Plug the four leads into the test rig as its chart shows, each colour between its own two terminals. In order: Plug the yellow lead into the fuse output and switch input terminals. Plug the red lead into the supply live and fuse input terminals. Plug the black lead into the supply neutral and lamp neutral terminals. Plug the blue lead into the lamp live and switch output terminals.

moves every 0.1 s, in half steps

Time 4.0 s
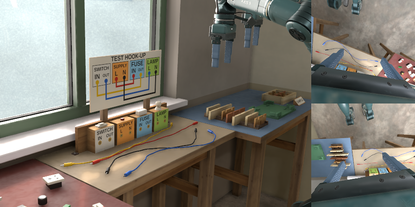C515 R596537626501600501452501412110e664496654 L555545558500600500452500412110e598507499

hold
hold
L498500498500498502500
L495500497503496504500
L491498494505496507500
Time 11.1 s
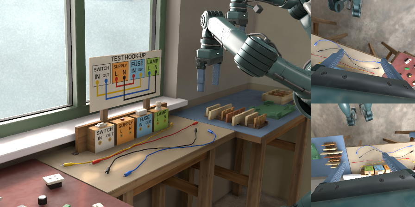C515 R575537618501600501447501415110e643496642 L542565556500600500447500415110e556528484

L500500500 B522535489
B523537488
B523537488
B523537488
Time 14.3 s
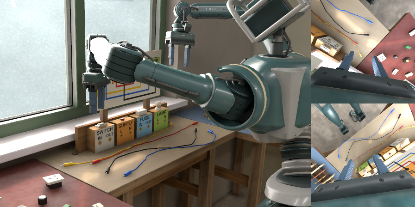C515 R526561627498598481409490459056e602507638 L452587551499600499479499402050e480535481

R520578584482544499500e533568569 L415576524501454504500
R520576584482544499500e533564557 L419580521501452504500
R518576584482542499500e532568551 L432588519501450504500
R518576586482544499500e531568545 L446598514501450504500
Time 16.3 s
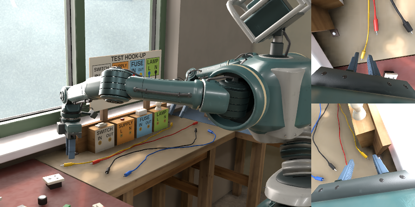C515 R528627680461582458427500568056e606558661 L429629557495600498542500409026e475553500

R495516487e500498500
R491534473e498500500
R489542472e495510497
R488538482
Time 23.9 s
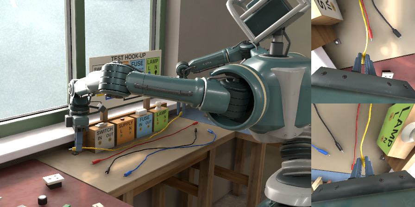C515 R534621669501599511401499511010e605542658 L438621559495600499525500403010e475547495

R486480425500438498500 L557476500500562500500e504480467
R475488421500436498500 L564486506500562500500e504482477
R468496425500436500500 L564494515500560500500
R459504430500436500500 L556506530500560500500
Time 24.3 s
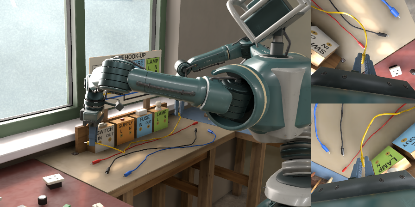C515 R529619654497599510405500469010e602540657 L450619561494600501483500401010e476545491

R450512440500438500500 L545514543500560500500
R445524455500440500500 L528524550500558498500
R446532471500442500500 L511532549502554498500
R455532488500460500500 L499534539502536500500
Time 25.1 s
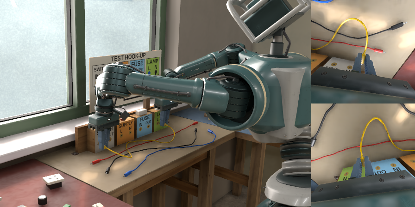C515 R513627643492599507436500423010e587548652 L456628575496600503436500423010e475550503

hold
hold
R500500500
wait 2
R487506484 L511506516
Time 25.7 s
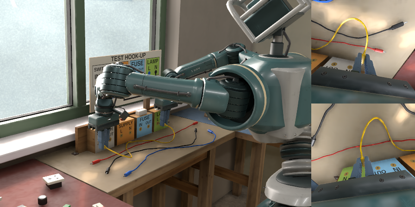C515 R513627643492599507436500423010e587548652 L456627575496600503436500423010e475550503

R474512468498498498500 L522510530500502498500
R466514468 L519510535
R467510476 L508506533e505500538
R472506489 L499504527
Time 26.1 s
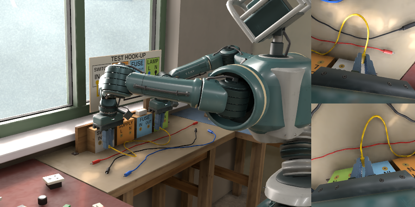C515 R507630637493600506437500423010e580550648 L459629582497600503435500424010e476551510

R479502506 L489502518
R484500511 L486502513
R486500511 L486500511
R488500510500500502500 L488498510
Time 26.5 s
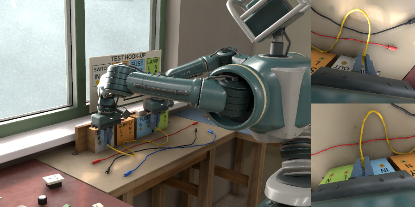C515 R503630639493600506437500423010e577552646 L457630585497600503435500424010e477552514

R490498512 L488498510502500502500
R490496510502500502500 L490500510
hold
hold
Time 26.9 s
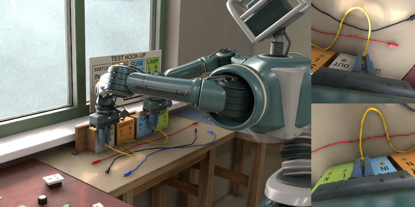C515 R501630640493600506437500423010e577552646 L455629586497600503436500424010e477553515

R493496507 L495500505500500502500
R490496510 L490498510
R488496512503502504500 L488498512502500502500
R490494512 L490498510505500503500
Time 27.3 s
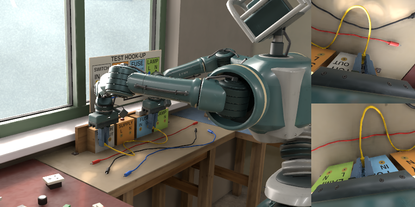C515 R500630641492600506436500423010e576553645 L454629587497600503436500424010e477553516

R492494510 L490498510
hold
hold
R495498505 L493498505502500502500
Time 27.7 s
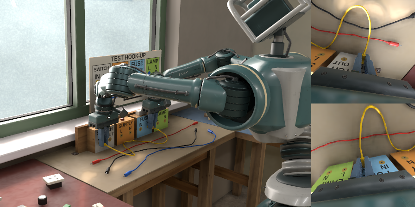C515 R500630641493600506436500423010e576553645 L454629587497600503435500424010e477553516

R498500502500500502500 L496498503500500500500
R500500500 L498500500
R502500498500500500500 L500500500500500500500
hold
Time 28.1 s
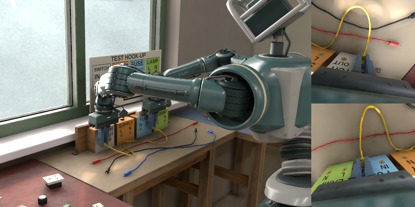C515 R500630641492600506436500423010e576553645 L454629587497600502435500424010e477553516

L500500500
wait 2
R500500500 L498500500
R498500500500500498516 L498500502500500500516
hold
L498500500
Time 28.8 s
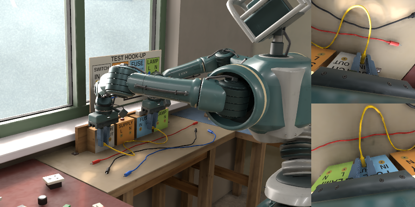C515 R500630641493600506436500423023e575553645 L454629587497600502435500424021e477553517

hold
R502496500 L500498498
R509478496500506500500e509478504 L505482495500494500500
R521458494500516502500e518462511 L512464490500484500500
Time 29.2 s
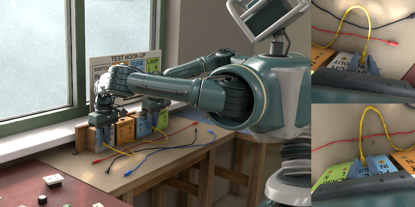C515 R501629640493600506435500424026e576551645 L454628587497600502437500423026e477552516

R545446504500534502500e541452523 L517456481500466500500
R569446520500552500500 L518456474500446500500
R585456539500562498500 L515460469500438500500
R593468554498566498500 L515466461500436500500
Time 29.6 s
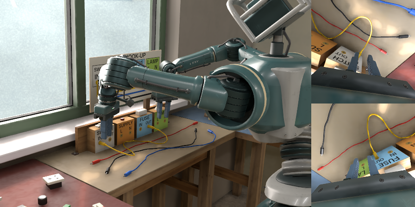C515 R514618645495599509413500451026e588541652 L458619581496600502468500405026e477546509

R596480566498566500500 L512474453500434498500e500470457
R595488572500564500500 L507480450498434498500
R588496579500564498500e577492520 L497488454498436500500
R579502587500564498500e566498514 L486498460500436500500
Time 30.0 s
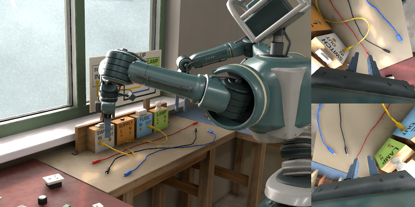C515 R535614660500600510400500498026e607538658 L459614571495600499516500401026e477540500

R570510593500564500500e553508512 L474512468500436500500
R564520594500564500500e541514511 L465524478498436500500
R554536583500562498500e528532511 L471536485498436500500
R543546565500556498500e518544511 L482544491500442500500
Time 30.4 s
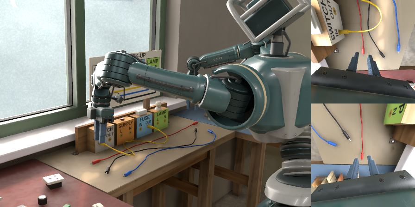C515 R549619680504600508411500545026e617542661 L453619565496600497561500421026e476542498

R526548540502540500500e507534507 L491544496500460500500
R509544517502522500500e494522503 L496538499500478500500
R501528504e492506500 L500524500500490500500
R500510500500502500500e498498498
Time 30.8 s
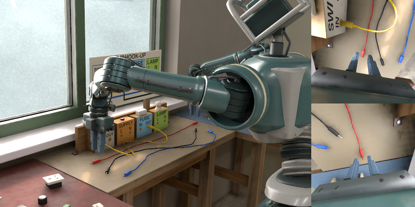C515 R552628685507599508422501562026e617547662 L452627565497600496576500435026e476545500

Re502500500
hold
hold
hold
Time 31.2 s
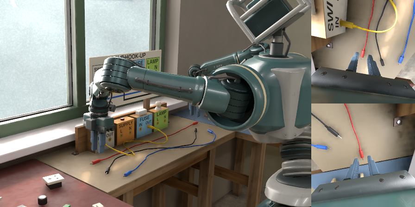C515 R552628685506599508422500563026e617547662 L452627565497600496576500435026e476545500

R499520492500502500500 L499520496
R499538486 L497540494
R500544488 L497546494
R499540494 L500538498
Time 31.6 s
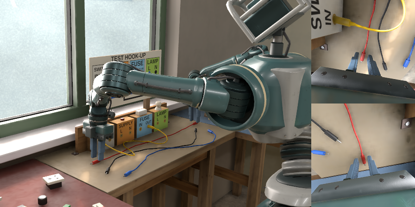C515 R552635683507599508423500563026e616550662 L452634564497600496576500435026e475549500

R500528500 L500528500
R500518500 L500518500
hold
hold
hold
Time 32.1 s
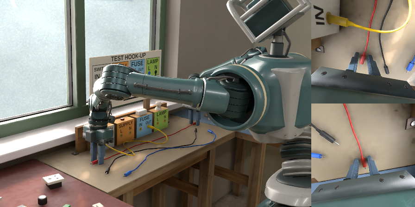C515 R552638683506599508423500563026e615552662 L452637564497600496576500435026e475551501

R500504500500500500474 L500502500500500500474
hold
hold
hold
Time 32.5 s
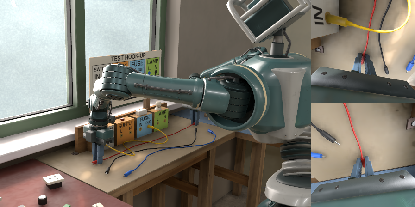C515 R552638683507599508423500563010e615552662 L452637564497600496576500435010e475551501

hold
R500504500
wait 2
R500478500500496500500 L498478500500504500500
R497450496500488500500 L500454502502512500500
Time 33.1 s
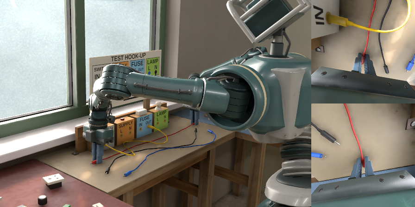C515 R552637683506599508422500562010e615551662 L452636564497600496575500434010e475550501

R486428480500468500500 L505438507506534501500
R475426462500448500500 L512438512509554502500
R458440441500438500500e489466494 L522444520510562500500e505474481
R445458423500436500500e470472491 L536454528510564500500
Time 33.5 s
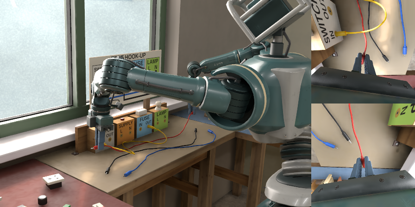C515 R547622675503599510405500532010e616544661 L455623567496600503548505412010e476544496

R436474410500434500500e455480490 L546466538508564500500
R431482403500434500500 L555478547508564500500
R425490402500434500500 L559488554510566500500
R425498402500436500500 L557496554512564500500
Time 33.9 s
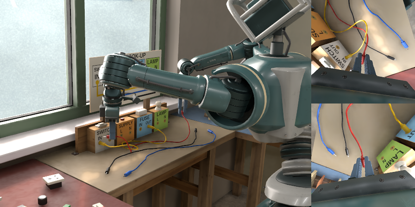C515 R532617655498599510402500483010e604541658 L466617576499599511501511401010e476543498

R421504405500436500500 L552504560512564500500
R422510411500436500500e421506468 L544512561511564502500
R423522425500436500500e424512465 L529522558511562502500
R426530443500440500500 L516530552508558500500
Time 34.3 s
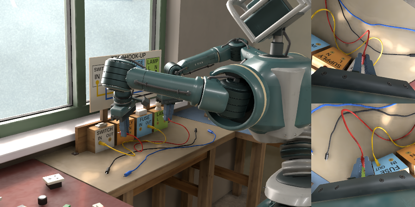C515 R515620635494599509421501438010e587543651 L475620589506598518454518413010e476547506

R442534470498460500500 L504530542506540501500
R460530493498480502500 L498528531504522501500
R478518500500492502500 L497516519
R490508500 L497508507
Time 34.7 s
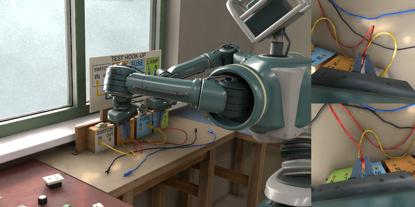C515 R505626631492599506436500423010e579549647 L476625596509598519437521425010e476552513

L498502500500500500500
R500500502500500500500
hold
hold
hold
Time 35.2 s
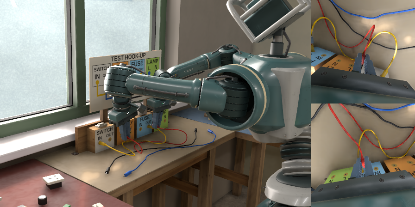C515 R505626631492599507436500423010e579549647 L475626596509598519437521425010e476553513

R486508488 L511508516500502500500
R471516477500498500500 L518516533500502498500
R465520476 L518520539
R466516484 L511514535
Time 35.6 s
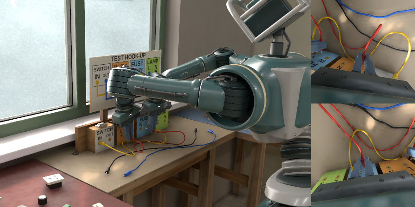C515 R499629627492600506437500423010e573551643 L479629603511598519437521425010e478555519

R473508497 L499508527500500500500
R479502508 L488504521
R484502513 L485500515
R488500512 L488500510
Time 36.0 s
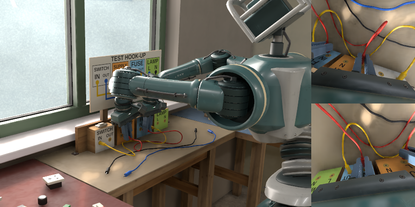C515 R495630629492600506437500423010e570554640 L476629607511598518437521425010e480557524

R488498510 L487500508
R488498512 L487500508
L491500508
R497496505 L496500503502500502500
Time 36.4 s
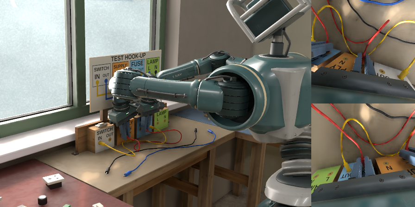C515 R493630630493600506437500422010e569555639 L475629608511598518437521425010e480558526

hold
hold
R493496507 L495500505
R490496510503500504500 L491498508
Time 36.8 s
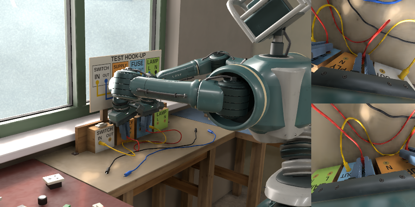C515 R493630630493600506437500422010e568555638 L474629609511598519437521426010e480558526

R490496512 L491498508
R490494514503502504500 L491498506502498502500
R488494514503502506500 L489498506503498504500
R487494517 L487496508
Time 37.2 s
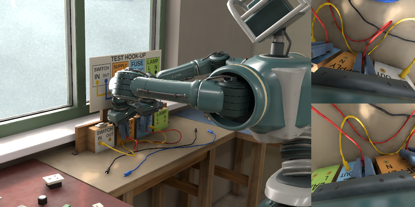C515 R492630631492600506437500422010e568556638 L474629609510598519437521426010e481558527

R487494517505502505500 L487496508503498504500
hold
hold
R492496512503502504500 L493498505502498502500
R497498505 L496498503
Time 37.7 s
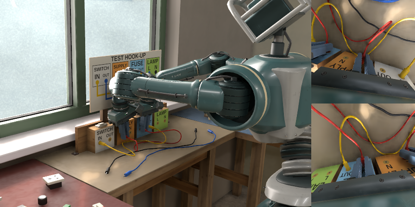C515 R492630631493600506437500423010e568555638 L474629609510598519437521425010e480558527

R498500500500500502500 L498498500500500500500e500492502
R500500498500500500500 L500500500
hold
hold
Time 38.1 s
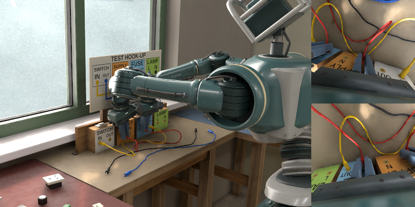C515 R492630631493600506437500423010e568555638 L474629609510598518437521425010e480557527

hold
hold
R501500496
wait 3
R500500498
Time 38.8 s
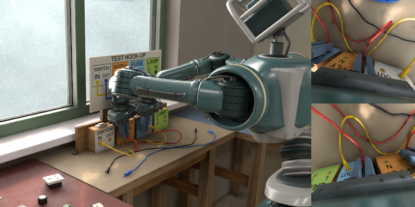C515 R492630631492599507436500423010e568555638 L474629609510598518437521425010e481557527

R498500500498498500516 L498500502500500500516
hold
R498500500500500500500
L500500500
